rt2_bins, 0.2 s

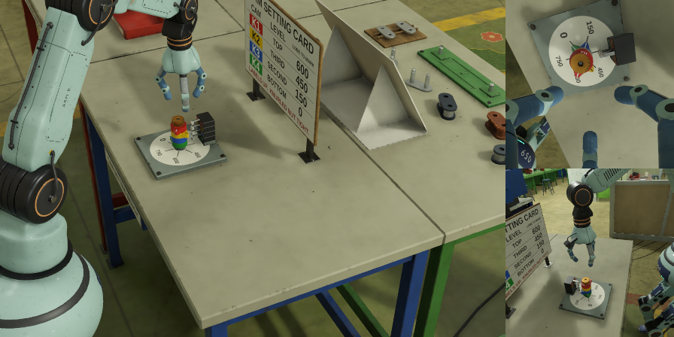R 479 162 190, 0 0 -100, 48 -88 0, 64, tips 0 -41 146, 34 19 146, -34 20 146. Base. Camera -449 -1136 1194, 53 59 -61, 75 -67 0

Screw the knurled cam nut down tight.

0 125 98 136 128 128 128 131 128 128 128 129 129 128 128 128 128 128 128 128
